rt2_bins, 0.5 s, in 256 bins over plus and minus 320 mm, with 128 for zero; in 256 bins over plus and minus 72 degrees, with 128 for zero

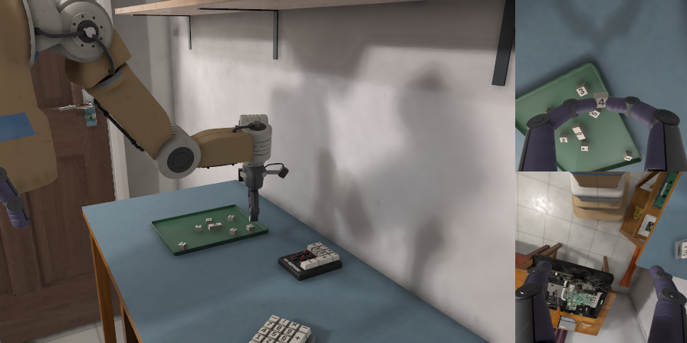R 283 26 335, 0 0 -100, 0 100 0, 126, tips 0 -74 146, 0 74 147. L -8 697 51, -1 0 -100, 78 -62 -1, 9, tips 0 13 130, 0 -13 130. Base. Camera 740 -11 514, -68 66 -31, 70 72 0

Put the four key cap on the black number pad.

0 128 128 128 128 128 128 0 128 128 128 128 128 128 181 130 127 128 128 160 255 128 128 128 128 128 128 128 128 128
